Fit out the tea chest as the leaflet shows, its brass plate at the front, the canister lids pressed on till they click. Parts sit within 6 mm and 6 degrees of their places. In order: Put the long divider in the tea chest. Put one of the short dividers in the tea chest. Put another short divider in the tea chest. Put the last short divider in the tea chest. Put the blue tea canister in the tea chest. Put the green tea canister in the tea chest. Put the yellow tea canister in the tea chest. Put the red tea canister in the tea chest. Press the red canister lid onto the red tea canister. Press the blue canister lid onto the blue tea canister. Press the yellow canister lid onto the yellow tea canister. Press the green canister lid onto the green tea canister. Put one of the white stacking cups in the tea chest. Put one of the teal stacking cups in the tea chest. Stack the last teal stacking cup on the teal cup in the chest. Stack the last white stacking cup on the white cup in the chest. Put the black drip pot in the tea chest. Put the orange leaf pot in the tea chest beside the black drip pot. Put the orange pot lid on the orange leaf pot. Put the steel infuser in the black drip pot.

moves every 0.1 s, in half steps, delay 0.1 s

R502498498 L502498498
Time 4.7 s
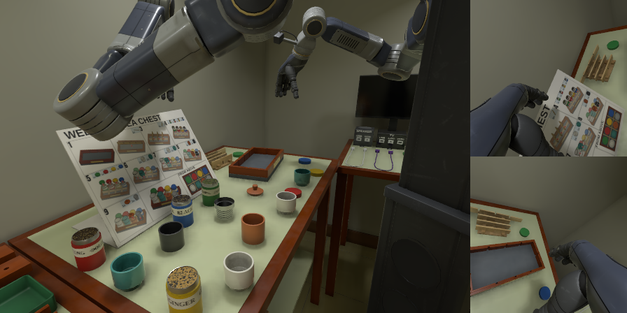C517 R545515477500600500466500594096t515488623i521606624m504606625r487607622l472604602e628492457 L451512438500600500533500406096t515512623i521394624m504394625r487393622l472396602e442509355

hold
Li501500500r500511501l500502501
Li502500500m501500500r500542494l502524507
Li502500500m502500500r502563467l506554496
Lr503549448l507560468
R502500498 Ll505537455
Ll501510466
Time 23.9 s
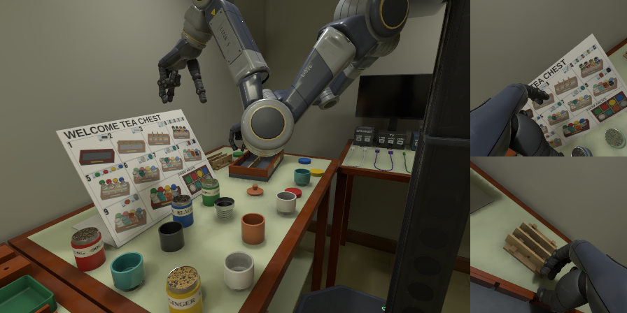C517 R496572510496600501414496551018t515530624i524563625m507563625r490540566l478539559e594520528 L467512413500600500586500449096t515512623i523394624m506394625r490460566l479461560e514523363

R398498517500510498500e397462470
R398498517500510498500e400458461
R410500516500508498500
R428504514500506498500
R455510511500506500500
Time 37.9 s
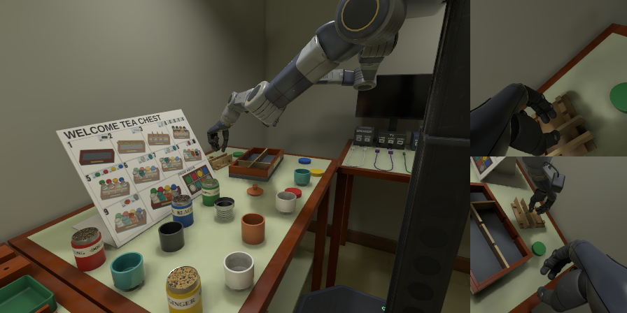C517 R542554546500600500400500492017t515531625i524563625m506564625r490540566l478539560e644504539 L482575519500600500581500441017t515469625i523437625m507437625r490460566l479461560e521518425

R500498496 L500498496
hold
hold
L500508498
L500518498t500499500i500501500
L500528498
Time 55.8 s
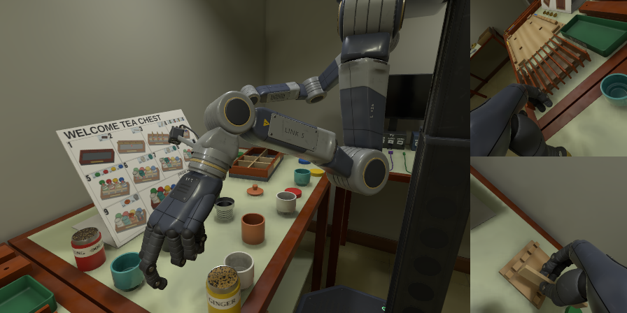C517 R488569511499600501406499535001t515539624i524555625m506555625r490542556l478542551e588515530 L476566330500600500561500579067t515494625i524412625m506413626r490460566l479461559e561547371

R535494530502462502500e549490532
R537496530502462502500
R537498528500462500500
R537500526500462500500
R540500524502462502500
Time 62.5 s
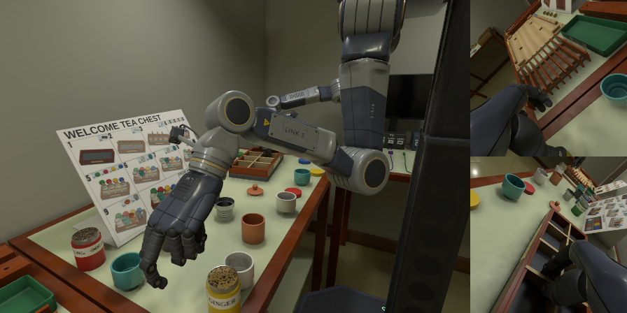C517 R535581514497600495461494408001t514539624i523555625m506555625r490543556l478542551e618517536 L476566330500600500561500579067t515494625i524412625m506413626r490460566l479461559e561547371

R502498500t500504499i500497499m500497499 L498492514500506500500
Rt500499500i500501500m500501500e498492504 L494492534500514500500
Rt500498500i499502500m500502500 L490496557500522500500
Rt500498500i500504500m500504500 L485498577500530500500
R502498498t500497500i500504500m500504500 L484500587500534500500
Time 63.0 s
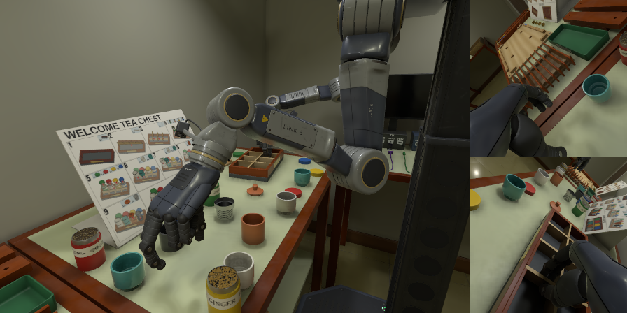C517 R535581514497600495461494408006t514536624i523557625m506558625r490543556l478542551e618516537 L474565342500600500573500568067t515494625i524412625m506413626r490460566l479461559e563547373

R502490498t501494500i500505500m500505500r500498503l500498504 L482500591500536500500
R502478500i500504500r500497504l500499503 L482500591500536500500
R500456500r500500505l501498506 L482498593500536502500
R500436500t500499500r500500503l501500503 L482498593502536502500
R502414504l500500503e506464523 L484500591502538500500
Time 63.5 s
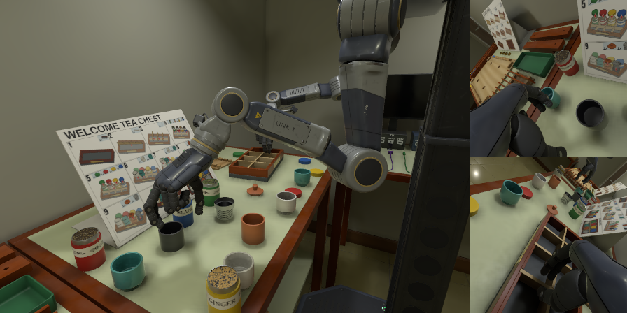C517 R535572514497600495461494408017t515531624i523563625m506563625r490541561l479540556e619513539 L468565367499600500592501540067t515494625i524412625m506413626r490460566l479461559e563548376

R500404514500502500500t500496500i500504500m500504500r500500502l500500502e505454527 L482500591500538500500
R497414542502510500500t500488500i500512500m500512500r500500502e506456523 L482498591500536500500
R494436570502520498500t500480500i500520500m500520500r500500502e506464517 L482498589502534500500
R496464592500526498500t500479500i500520500m500520500r500500502l501500501e507474511 L485500579502530500500
R503486601500530498500t500486500e509482507 L487500563500526500500
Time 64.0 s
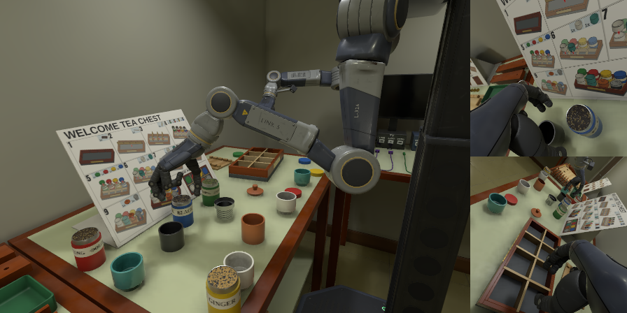C517 R534553529497600496449495414055t515512625i523582626m506582625r490541564l478540558e621502544 L463565391500600500600500508067t515494625i524412625m506413626r490460566l479461559e557547372

R525496599502532498500e528490503 L494502540500516500500
R553498588504532496500m500502500r500499501l500499501e551496498 L498506518502508500500
R577498569504530496500e572500490
R589498550504528498500e582502483
R582500537502524498500e575502480
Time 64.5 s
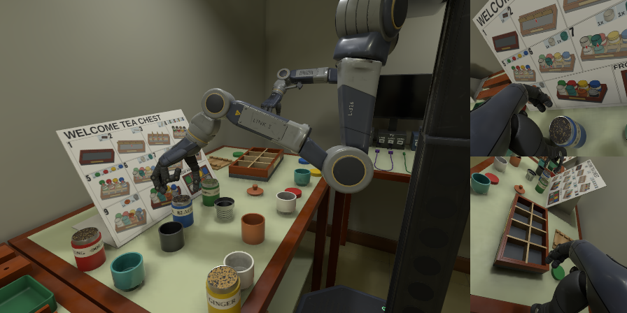C517 R549553551499600499427499432067t515505625i523588625m506588625r490540566l479539560e637501542 L462566397500600500600500500067t515494625i524412625m506413626r490460566l479461559e555546371

R565502527502518498500e556502482
R541504515500510498500
R519506506500504498500
hold
R502500498
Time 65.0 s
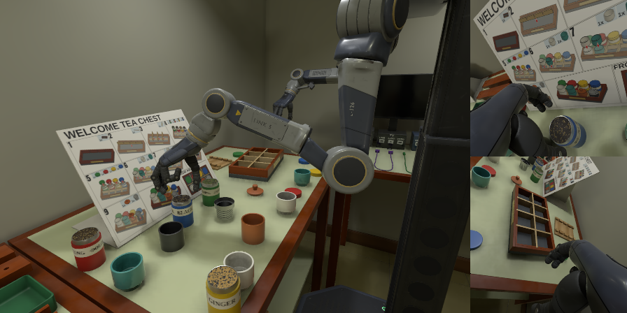C517 R559554555500600500421500439067t515505625i523588625m506588625r490540566l479539560e645502539 L462566397500600500600500500067t515494625i524412625m506413626r490460566l479461559e555547371

hold
R502498498
hold
hold
L500500498
hold
L500500498
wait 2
L502512496
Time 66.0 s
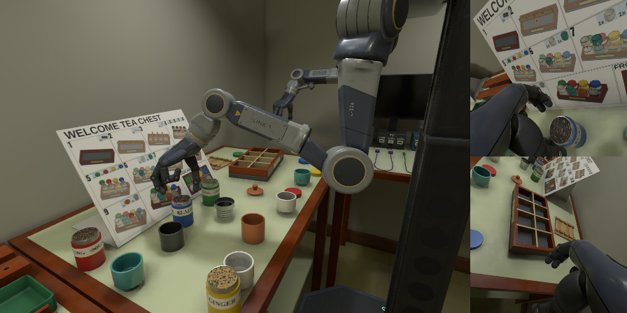C517 R559554555500600500421500439067t515505625i523588625m506588625r490540566l479539560e645502539 L462566397500600500600500500067t515494625i524412625m506413626r490460566l479461559e555547371

L504524496t500498500i500502500m500502500
L504538498t500496500i500503500m500503500
L504546498t500498500m500503500
L502542498t500497500i500505500m500505500
L500528498t500497500i500505500m500505500
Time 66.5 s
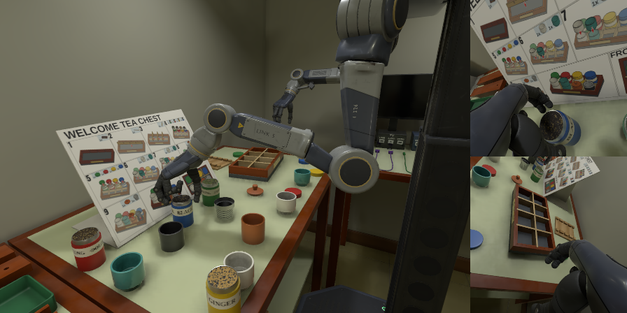C517 R559554555500600500421500439067t515505625i523588625m506588625r490540566l479539560e645502539 L463577397500600500600500500058t515490625i524417625m506418626r490460566l479461559e560548374

L502514496i500505500m500505500
Lt500497500i500505500m500505500
Lt500496500i500505500m500505500
Li500505500m500506500
Li500502499m500502499
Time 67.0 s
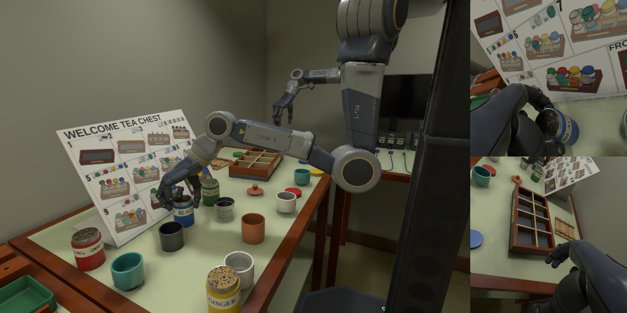C517 R559554555500600500421500439067t515505625i523588625m506588625r490540566l479539560e645502539 L463578397500600500600500500050t515488625i524423626m506423626r490460566l479461559e561548375

Lt501488498i499505499m500505498r500500498l500499499
Lt501478496i499509498m500508497r500500497l501500497
Lt501476496i499511499m500510497l501500497
Lt501476496i499513498m500513497r500500497l501500497
Lr500500497
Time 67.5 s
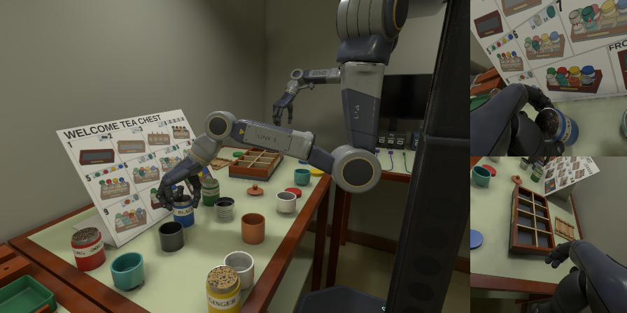C517 R559554555500600500421500439067t515505625i523588625m506588625r490540566l479539560e645502539 L463578397500600500600500500047t515486624i524424625m506424625r490460562l479461556e561548375

L500498498l500500498
L500490498r500500497l500500498
L502478500
L504456502t502476496r500499497l500499498
L505436509
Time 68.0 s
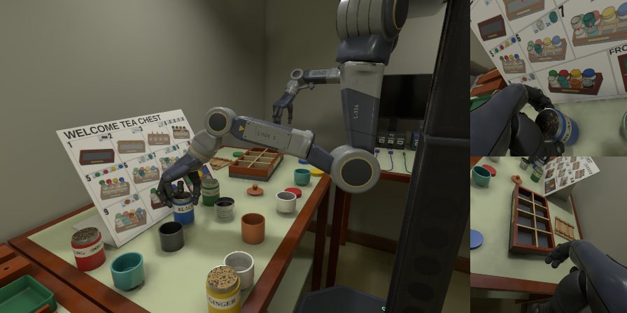C517 R559554555500600500421500439067t515505625i523588625m506588625r490540566l479539560e645502539 L463571397500600500600500500047t515486624i524424625m506424625r491459558l479460553e559548374

L515422528500504500500
L525420551500510500500r499499499l500499499
L536438572500520500500e464490484
L543460587500528500500
L546480594500528500500r500499499l500499499
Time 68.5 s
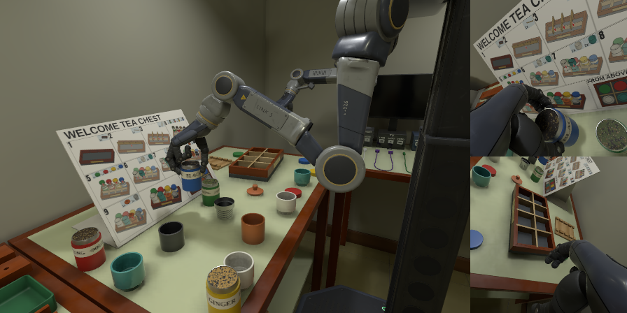C517 R559554555500600500421500439067t515505625i523588625m506588625r490540566l479539560e645502539 L470556413499600500599501486047t515486624i524424625m506425625r490458557l478459551e551546370

L548492596500528500500
L548500598500526498500
L548500598502526498500e467492506
L548500596502526500500e461490508
L548498596500526500500t503476496r500499500e456488515
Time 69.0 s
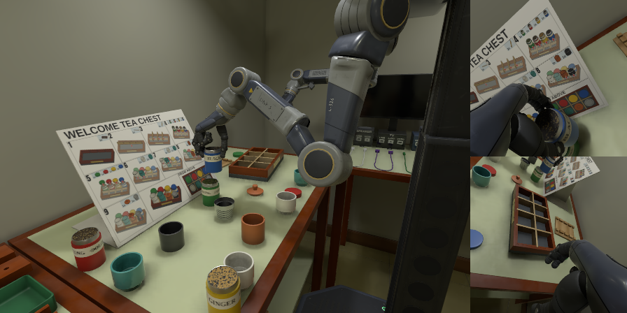C517 R559554555500600500421500439067t515505625i523588625m506588625r490540566l479539560e645502539 L483555440500600500593500462047t515486624i524424625m506425625r490458556l478458551e544544373

L548498598500526500500e449484523
L548498598502526500500e449482529
L548500596502526500500e450482537
L548500596502526500500e451478545
L546498596502526500500e452474551
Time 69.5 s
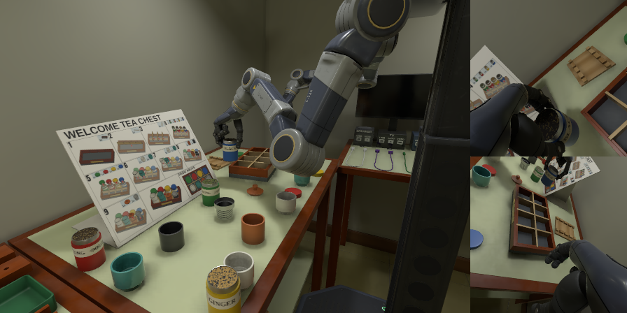C517 R559554555500600500421500439067t515505625i523588625m506588625r490540566l479539560e645502539 L496555467499600499580500441047t516486624i524424625m506425625r490457556l478458551e530539382

L546498596502526498500e457472558
L548498596502526498500e463470562
L548498596502526500500
L548498596502526500500
L546498596502526500500
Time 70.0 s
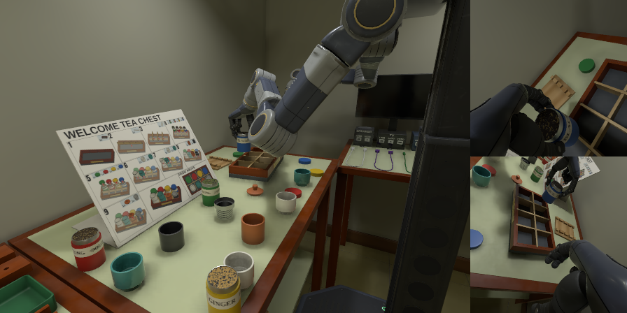C517 R559554555500600500421500439067t515505625i523588625m506588625r490540566l479539560e645502539 L509555494500600499563500423047t516486625i524424625m506425625r490457556l478458551e520531400

L546496596502526500500
L546498596502526500500e491458578
L546500596502526500500
L542504589502524500500
L533524568502518500500
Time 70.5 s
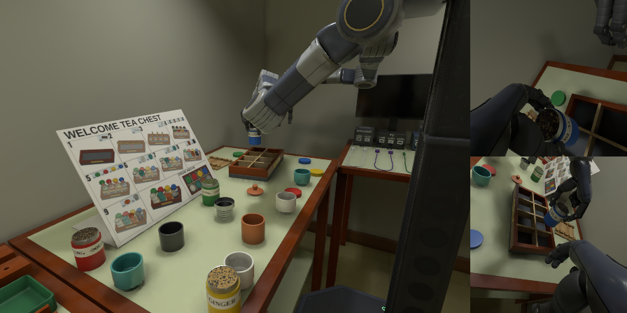C517 R559554555500600500421500439067t515505625i523588625m506588625r490540566l479539560e646502539 L522556521500600499543499410047t516486625i524424625m506425625r490457556l478458551e520520421

L519540542502512500500
L506536517
L500522502
L498512496t501475495
hold
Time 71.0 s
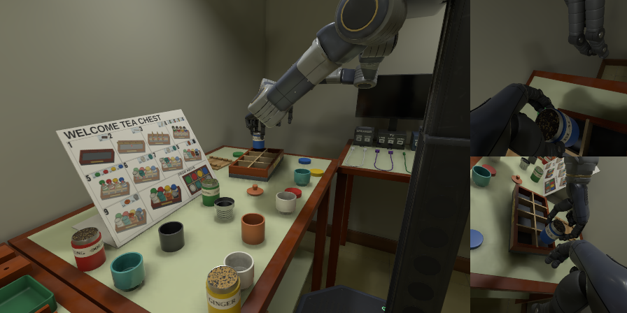C517 R559554555500600500421500439067t515505625i523588625m506588625r490540566l479539560e646502539 L525564527500600500538500408047t516486624i524424625m506425625r490457556l478458551e523520425

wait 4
L500496496
L500496496
hold
hold
L498508498
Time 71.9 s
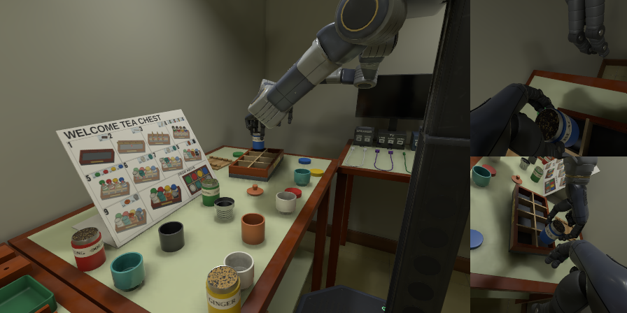C517 R559554555500600500421500439067t515505625i523588625m506588625r490540566l479539560e646502539 L525563527500600500538500408047t515486624i524424625m506425625r490457556l478458551e523520425

L498520498
L500534498500500498500
L500538498
L500534496
L500522496
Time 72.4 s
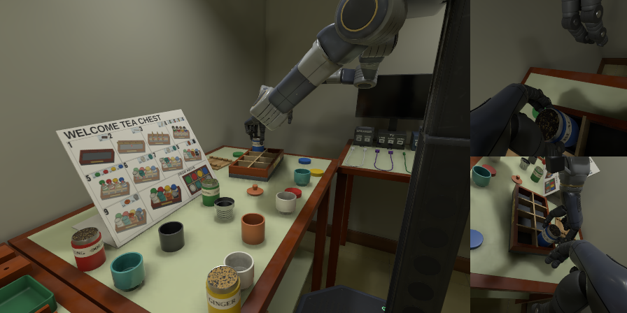C517 R559554555500600500421500439067t515505625i523588625m506588625r490540566l479539560e646502539 L524571528501600500538500408047t515486624i524424625m506425625r490457556l478458551e525522424

L500510498502500500500
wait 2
Lt501482497i499509499m500509498
L500498496t500494500i499503500m500503500
L500496496t500501500i500499500m500499500
Lt500502500i500498500m500498500
Lt500503500i500497500m500497500
L502496498t500504500i500496500m500496500
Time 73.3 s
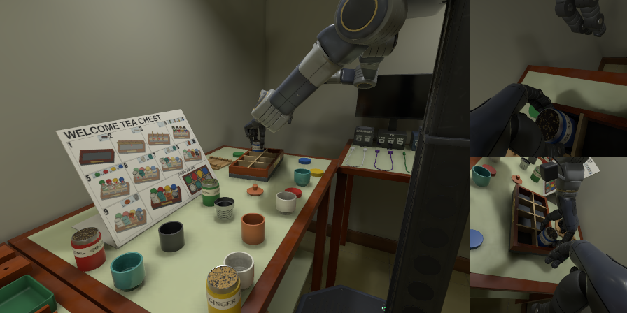C517 R559554555500600500421500439067t515505625i523588625m506588625r490540566l479539560e646502539 L524573528501600500538500408054t515490625i524421626m506421626r490457556l478458551e525523424

L502490498i500495500m500494500r500502503l500502504
L500478496t500501500r500503504l500501503e490490503
L497456490t500499500r500500505l501502505
R500498496 L496438483t500502500i500495500m500495500r500501503
R499498490 L490430467500494500500r500500502l500500502
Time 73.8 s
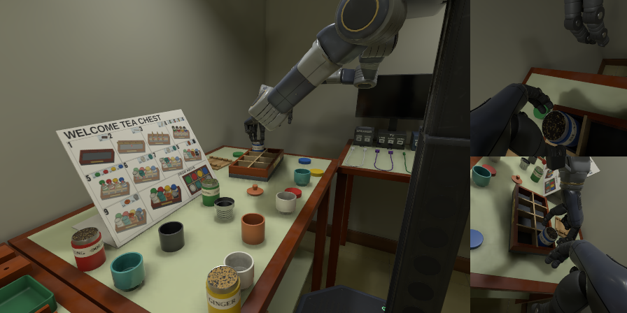C517 R559554555500600500421500439067t515505625i523588625m506588625r490540566l479539560e646502539 L524565526501600501538500408061t515492625i524416626m506415626r490459561l479461556e523521423

R494500479 L481432450500486500500r500500502l500500502
R487500458 L474448429500476500500r500500502
R479502437 L469466414498468500500r500500502l500500502e487518450
R471504418 L466484404498466500500r500500502l500500502e494526443
R466506404e494512497 L463494397498466500500r500500502e503534436
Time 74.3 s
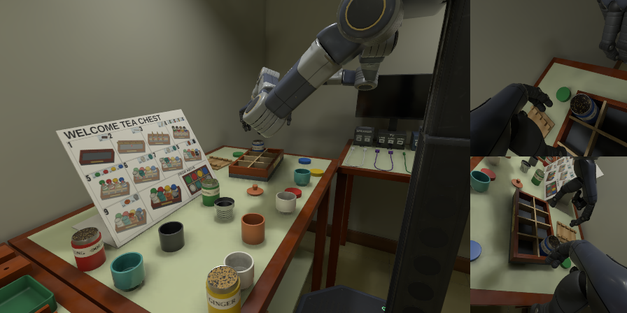C517 R554555543500600500421500439067t515505625i523588625m506588625r490540566l479539560e646504538 L516552507500600501558501419067t515494625i524412626m506412626r490459564l478461559e519526410

R465506398e488512499 L461500395498464500500e511536433
R463504397e480512502 L461500395498464500500r500501501e517534435
R463506397e471512505 L461502395498466500500e523532436
R463506397e463512506 L461502395498466500500e527532439
R461504397e453514507 L461502395498466500500e533528441
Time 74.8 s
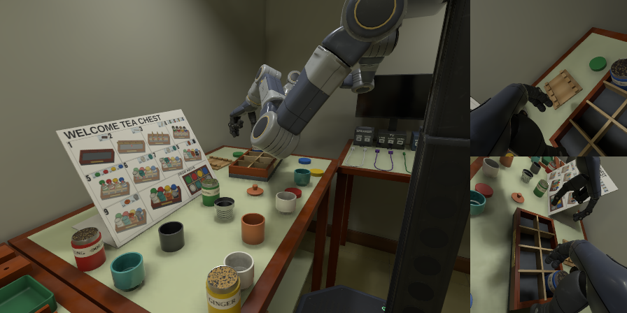C517 R543557512500600500421500439067t515505625i523588625m506588625r490540566l479539560e639507539 L504552477500600501583500444067t515494625i524412626m506412626r490460566l478461559e525536392

R457504399e443514508 L461502395498466500500e538528446
R455504400e431514506 L461502395498466500500e544526450
R453504400e423516502 L463502395498466500500e547524455
R450504404e416518495 L463500397498466500500
R448502406e409518488 L461500397498466500500
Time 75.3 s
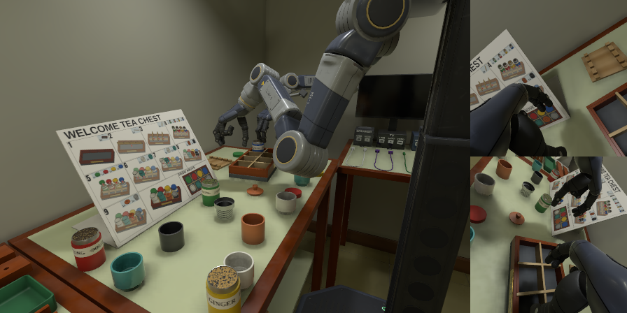C517 R531558489500600500421500439067t515505625i523588625m506588625r490540566l479539560e619511540 L494552452500600501595500470067t515494625i524412626m506412626r490460566l478461559e537542378

R446502407e403516481 L461502395498466500500
R442502409e402512475 L461502395498466500500
R439502411e401508467 L463500397498466502500
R437500413e402504461 L463500397500466502500
R435500416e404500455 L463500397500466500500
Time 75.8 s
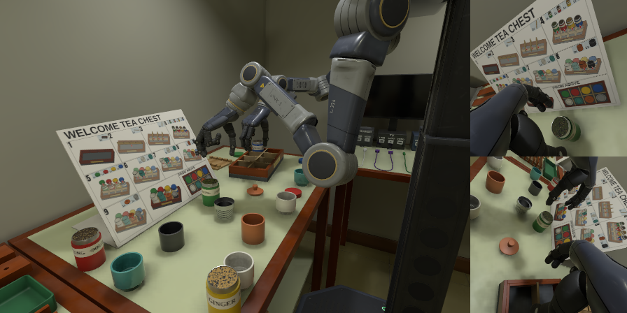C517 R512559462501600500421501439067t515505625i523588625m506588625r490540566l479539560e592514532 L482553421500600501600500505067t515494625i524412626m506412626r490460566l478461559e551546374

R430498420e407494449 L463498397498466500500
R428498420e412488442 L463498399498466500500
R428498420e416484436 L463500399498466500500
R428498422e423482433 L463500399500466500500
R430498424e428480426 L465498402500468502500
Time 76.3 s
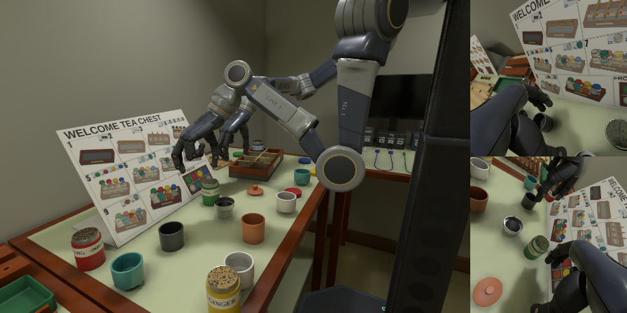C517 R495559442501600500421501439067t515505625i523588625m506588625r490540566l479539560e567510515 L472553396500600501594499534067t515494625i524412626m506412626r490460566l478461559e553546371

R428498424e434476420 L469498416498472502500
R431502428e445478417 L477498435498478500500
R448518446e464490430 L488502458500486500500
R466532466 L496504481
R483530488 L500504496498498502500
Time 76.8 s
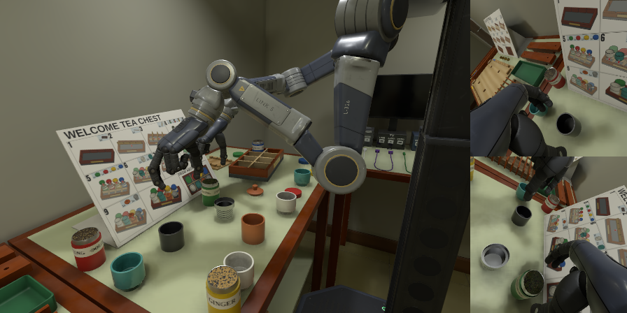C517 R479564424501600500421501439067t515505625i523588625m506588625r490540566l479539560e554507495 L466554380500600501587499549067t515494625i524412626m506412626r490460566l478461559e551545368

R496520500
R502508504 L504498502500500500500
hold
hold
hold
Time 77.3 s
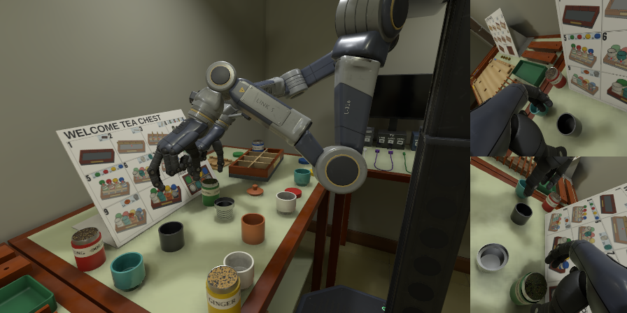C517 R478566424500600500421500439067t515505625i523588625m506588625r490540566l479539560e555508494 L466554380500600500587500550067t515494625i524412626m506412626r490460566l478461559e551545368

hold
L504498502
R504498502 L506498505
R504498502 L506498505
hold
hold
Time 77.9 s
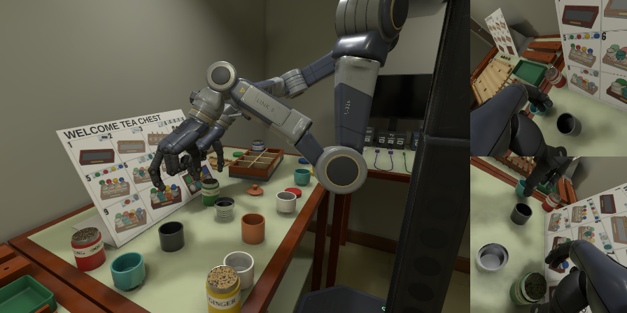C517 R478566424500600500421500439067t515505625i523588625m506588625r490540566l479539560e555508494 L467554381500600500587500550067t515494625i524412626m506412626r490460566l478461559e551545369

R506510501
R508522501500502502500t500503500i500498500m500498500
R506536501t500505500i500497500m500497500l500500499
R504544500t500502500m500497500l501500500
R504540500t500504500i500495500m500495500
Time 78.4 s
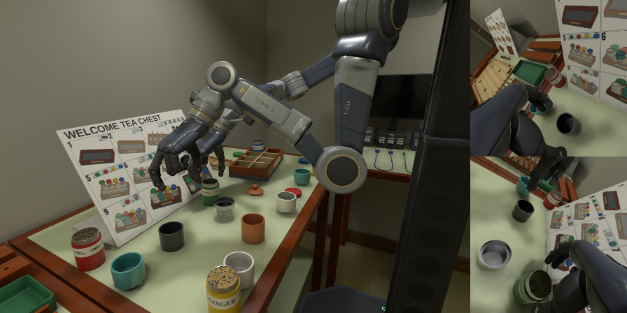C517 R478572424500600500420500440061t515509625i523585625m506586625r490540566l478539559e556511493 L467554381500600500587500550067t515494625i524412626m506412626r490460566l478461559e551545369

R504526500i500495500m500495500
R502510500t500504500i500495500m500495500
Rt500503500i500495500m500495500
R504500500t500504500i501495500m500495500
Rt500504500i501500500m500495500
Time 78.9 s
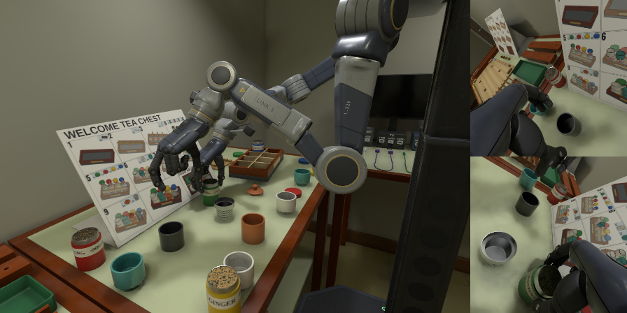C517 R479578424500600500420500440051t515513625i523579625m506578625r490540566l479539560e557513492 L467554381500600500587500550067t515494625i524412626m506412626r490460566l478461559e551545369

Rt500501500i500499500m500499500
Rt501509499i499495500m500496499r500500499l500501499
Rt501518497i499491498m500492497r500500497l500500497
Rt502524496i499489498m500489497
Ri499489498r500500497l501500497
Rt501524495i499487498m499487497r500500497
R502496500l501501498 L504498500
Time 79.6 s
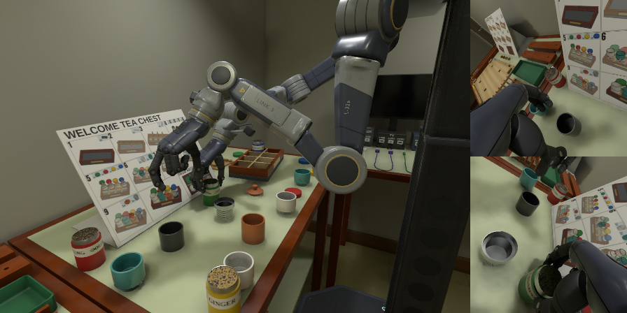C517 R479578424500600500420500440046t515515624i524577625m506576625r490540562l479539556e557513492 L467554381500600500587500550067t515494625i524412626m506412626r490460566l478461559e551545369

R502488500r500500497l500500498 L508500497
R504476502 L519502490
R507456509m500488497r500501497l500500498e496480522 L537504476
R510436517500502500500 L556508464
R518434534500510500500 L574512452
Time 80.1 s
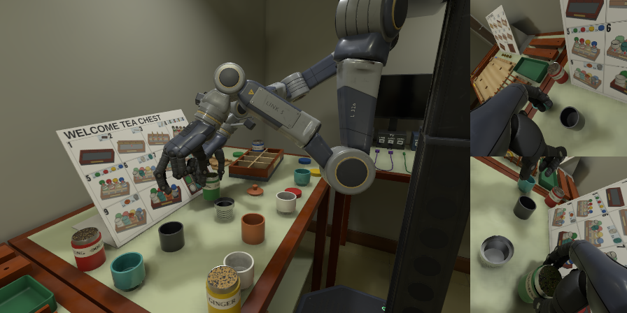C517 R479569426499600500420500440046t515515624i524576625m506576625r490541558l479540553e556509496 L474555376500600501587500550067t515494625i524412626m506412626r490460566l478461559e561547374

R527444551500520500500r500501499l500501499 L583514439
R533462568500530500500 L577514426
R540480579500536498500e540510561 L566512415
R543494587500538498500r499501499l500501499e550516562 L547508403
R544498591500538500500e558524557 L528506394
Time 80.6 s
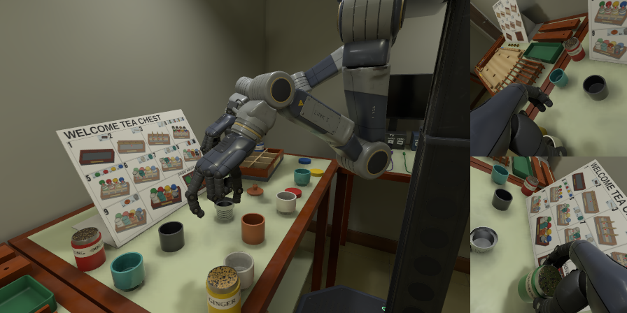C517 R488560445499600500406499465046t515515624i524576625m506576625r490542557l478541552e566511513 L491559354500600501587500550067t515494625i524412626m506412626r490460566l478461559e575547394

R546500594500538500500e565526551 L514504391
R548500596500538498500e565524545 L507504396
R548500596500538498500e566524539 L503518420
R546502594500538498500e565522531 L502534446
R541506585502534498500e558518522 L501532474
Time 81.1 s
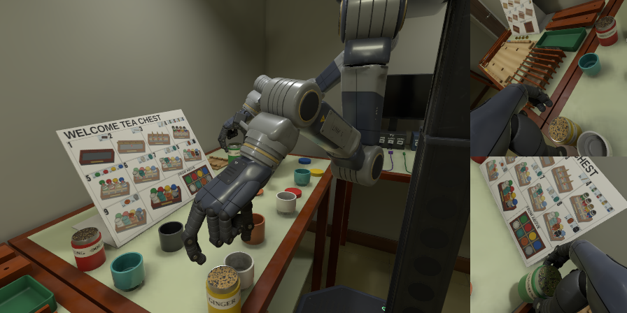C517 R501560473499600500400499503046t515515624i524576625m506576625r490542556l478541551e585518525 L493564329500600501587499550067t515494625i524412626m506412626r490460566l478461559e568548385

R533510568502528498500e547514515 L503520492
R520514540500516498500 L502510500
R508514515
R504510502
hold
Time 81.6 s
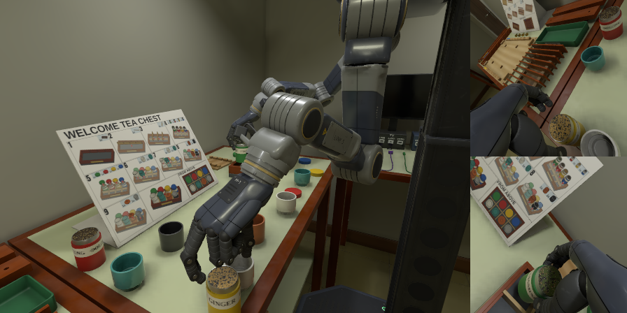C517 R505563480500600500401500513046t515515624i524576625m506576625r490542556l478541551e592521527 L493566329500600500587500550067t515494625i524412626m506412626r490460566l478461559e569548386

hold
R502498500
R502500500 L502500500
R502510500502500500500 L502510500
R504520500 L502522500t500498500i499502500m500503500
R504532500 L502536500t500494500i499503500m500503499
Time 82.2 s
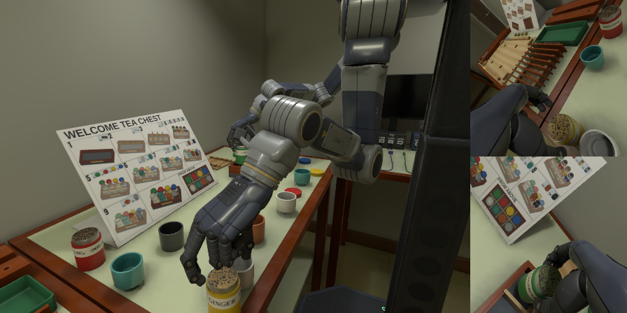C517 R505566480500600501401500513046t515515624i524576625m506576625r490542556l478541551e593522526 L493569329500600500587500550066t515494625i524413626m506413626r490460566l478461559e569548387

R502538502 L502544500t500497500
R502534500 L502540500t500496500i500504500m500505500
R502524500 L502526500t500496500i500505500m500505500
R502510500 L502512500m500505500
Lt500496500i500505500m500505500
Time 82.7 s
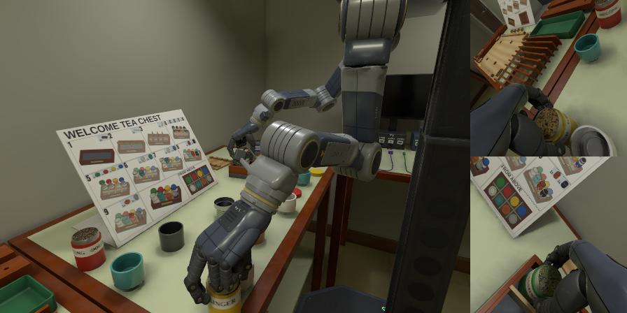C517 R505573480500600501401500513046t515515624i524576625m506576625r490542556l478541551e595525524 L492578329500600500587500550053t515487625i523419626m506420625r490460566l478461559e571548390

Lt500496500i500505500m500505500
Lt500501500i500505500m500499500
Lt500495500i500502500m500502500
Lt500486498i500505499m500506499r500499498l501500498
Lt501476495i499509498m500510497r500500497
Lt502476495i499510498m500510497r500500497l501500497
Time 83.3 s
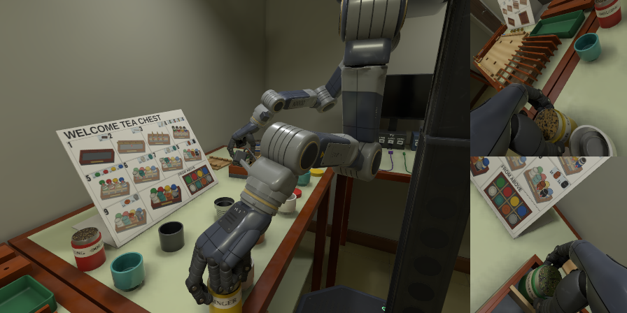C517 R505573480500600501401500513046t515515624i524576625m506576625r490542556l478541551e595525524 L493578329500600500587500550048t515485625i524422625m506422625r490460565l479461558e571548390

Lt502476495i499513498m500513497r500500497
Lr500500497l500500498
Lr500500497l500500498
Lr500500497l500499498
hold
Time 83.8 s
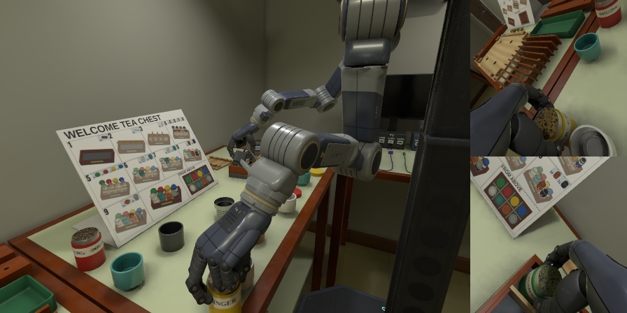C517 R505573480500600501401500513046t515515624i524576625m506576625r490542556l478541551e595525524 L492578329500600500587500550047t515484624i524423625m506422625r491460559l479460554e571548390

L502498498r500499497l500499498
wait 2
Lr499499499l500499498
hold
Rt501512498i499494499m500494498 L502494500
Rt499500500i500499500m500499500 L502486500r500498499
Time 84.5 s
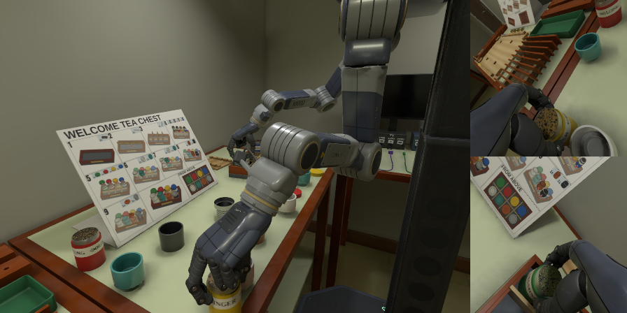C517 R505573480500600501401500513047t515514624i524576625m506576625r490542556l478541551e595525524 L493577329500600500587500550047t515484624i524423625m506422625r490458556l478458551e571548390

R502498500t500499500i500502500m500502500 L502468500
Rt500498500i500503500m500503500 L502446502
Rt500497500i500504500m500504500 L500424514
Rt500496500i500505500m500506500r500499502l500499501 L501410530
R502494500t500498500r501497503l500499504 L500416554500506500500
